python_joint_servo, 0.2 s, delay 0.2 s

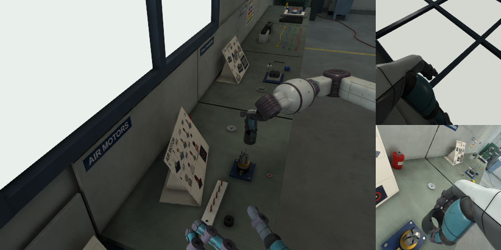R joints 89 56 -77 116 50 -114 121, 648 -329 218, 2 0 -100, 34 -94 1, 49, tips 22 20 154, 34 90 155, 9 89 154. L joints 31 26 37 134 48 -49 71, 572 455 599, 79 -59 17, -50 -78 -39, 119, tips 21 14 152, 30 -130 154, 6 -130 154. Torso joints 531. Base. Camera 525 738 1003, 32 -75 -58, -93 -37 -2
right.servo_j([1.558, 0.972, -1.349, 2.022, 0.868, -1.997, 2.116])
right.gripper.move(0.049)
right.move_thumb(0.022, 0.020, 0.154)
right.move_index(0.034, 0.090, 0.155)
right.move_middle(0.009, 0.089, 0.154)
left.servo_j([0.536, 0.448, 0.643, 2.343, 0.844, -0.852, 1.231])
left.gripper.move(0.119)
left.move_thumb(0.021, 0.014, 0.152)
left.move_index(0.030, -0.130, 0.154)
left.move_middle(0.006, -0.130, 0.154)
torso.move(0.531)
base.move(0.000, 0.000, 0.000)

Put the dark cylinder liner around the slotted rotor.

right.servo_j([1.799, 0.841, -1.666, 1.889, 1.136, -1.999, 2.519])
right.gripper.move(0.035)
right.move_thumb(0.024, 0.048, 0.148)
right.move_index(0.032, 0.075, 0.151)
right.move_middle(0.009, 0.077, 0.151)
left.servo_j([0.530, 0.446, 0.643, 2.343, 0.846, -0.850, 1.227])
torso.move(0.532)
